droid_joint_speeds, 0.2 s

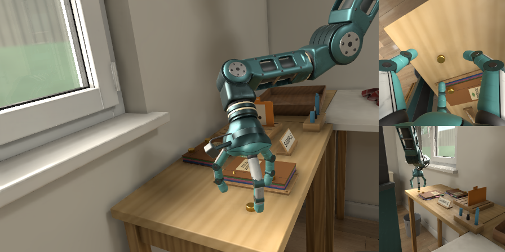R joints -22 27 62 39 -82 98, 481 239 49, 0 0 -100, 19 -98 0, 101, tips 0 -64 153, 50 29 153, -48 28 152. Torso joints 772. Base. Camera 509 811 374, 14 -95 -28, -99 -11 -12

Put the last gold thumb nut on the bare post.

[0.00, 0.01, -0.08, 0.01, 0.06, -0.04, 0.44, 0.000, 0.026, 0.000, -0.029, -0.017, 0.000, 0.031, -0.018, -0.005, 0.000, 0.000, 0.000, 0.00]
